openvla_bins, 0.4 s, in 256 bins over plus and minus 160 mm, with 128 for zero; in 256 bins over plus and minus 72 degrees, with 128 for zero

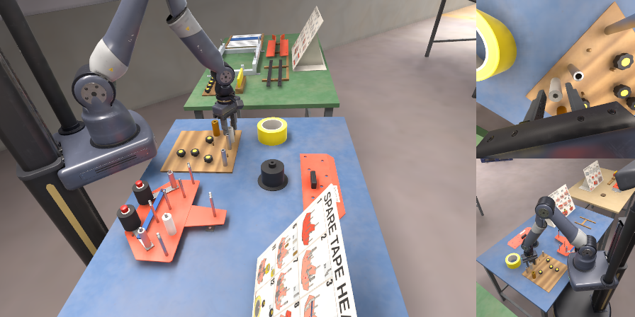R -31 -112 1088, 10 79 61, -61 53 -59, 40. Base. Camera 625, -9 -79 -61

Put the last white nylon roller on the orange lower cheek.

128 133 132 128 128 128 93 128 128 128
